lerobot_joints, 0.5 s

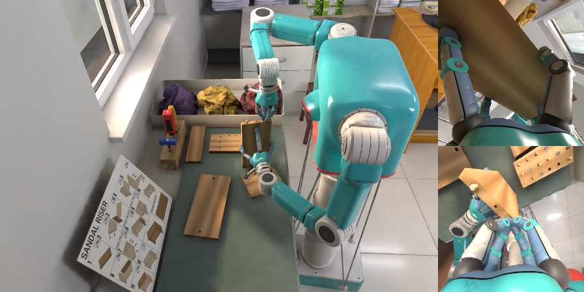R joints 88 40 -80 128 -91 81 82, 295 -81 274, 1 1 -100, -92 -39 -1, 0, tips 0 -7 124, 6 0 123, 0 7 123, -7 0 123. L joints 1 11 -40 95 -78 32 -4, 330 -64 136, 30 -95 0, 95 30 0, 113, tips 0 63 124, 93 0 111, 0 -63 125, -93 0 111. Torso joints 567. Base. Camera 236 957 1090, 18 -71 -68, -98 -18 -7
{"right_j1.pos": 88.5, "right_j2.pos": 39.8, "right_j3.pos": -79.9, "right_j4.pos": 127.6, "right_j5.pos": -90.7, "right_j6.pos": 81.4, "right_j7.pos": 82.2, "right_grip.pos": 0, "right_thumb_x.pos": 0.0, "right_thumb_y.pos": -6.5, "right_thumb_z.pos": 124.0, "right_index_x.pos": 6.3, "right_index_y.pos": 0.0, "right_index_z.pos": 123.0, "right_middle_x.pos": 0.0, "right_middle_y.pos": 6.9, "right_middle_z.pos": 123.2, "right_ring_x.pos": -7.0, "right_ring_y.pos": 0.0, "right_ring_z.pos": 123.5, "left_j1.pos": 0.7, "left_j2.pos": 10.9, "left_j3.pos": -40.3, "left_j4.pos": 94.6, "left_j5.pos": -78.3, "left_j6.pos": 32.1, "left_j7.pos": -3.9, "left_grip.pos": 90, "left_thumb_x.pos": 0.0, "left_thumb_y.pos": 63.0, "left_thumb_z.pos": 124.3, "left_index_x.pos": 93.0, "left_index_y.pos": 0.0, "left_index_z.pos": 111.4, "left_middle_x.pos": 0.0, "left_middle_y.pos": -63.3, "left_middle_z.pos": 125.1, "left_ring_x.pos": -93.0, "left_ring_y.pos": 0.0, "left_ring_z.pos": 111.4, "t1.pos": 567.3, "forward.pos": 0.0, "left.pos": 0.0, "turn_left.pos": 0.0}

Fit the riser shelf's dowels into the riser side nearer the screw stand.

{"right_j1.pos": 88.7, "right_j2.pos": 39.9, "right_j3.pos": -79.7, "right_j4.pos": 127.4, "right_j5.pos": -90.3, "right_j6.pos": 81.6, "right_j7.pos": 82.1, "right_grip.pos": 0, "right_thumb_x.pos": 0.0, "right_thumb_y.pos": -0.8, "right_thumb_z.pos": 121.3, "right_index_x.pos": -0.7, "right_index_y.pos": 0.0, "right_index_z.pos": 119.9, "right_middle_x.pos": 0.0, "right_middle_y.pos": -0.1, "right_middle_z.pos": 120.0, "right_ring_x.pos": 1.0, "right_ring_y.pos": 0.0, "right_ring_z.pos": 120.4, "left_j1.pos": 1.0, "left_j2.pos": 11.1, "left_j3.pos": -40.4, "left_j4.pos": 94.8, "left_j5.pos": -78.6, "left_j6.pos": 31.9, "left_j7.pos": -3.2, "left_grip.pos": 78, "left_thumb_x.pos": 0.0, "left_thumb_y.pos": 21.2, "left_thumb_z.pos": 120.9, "left_index_x.pos": 88.1, "left_index_y.pos": 0.0, "left_index_z.pos": 115.2, "left_middle_x.pos": 0.0, "left_middle_y.pos": -3.0, "left_middle_z.pos": 113.5, "left_ring_x.pos": -88.7, "left_ring_y.pos": 0.0, "left_ring_z.pos": 114.4, "t1.pos": 566.6, "forward.pos": 0.0, "left.pos": 0.0, "turn_left.pos": 0.0}
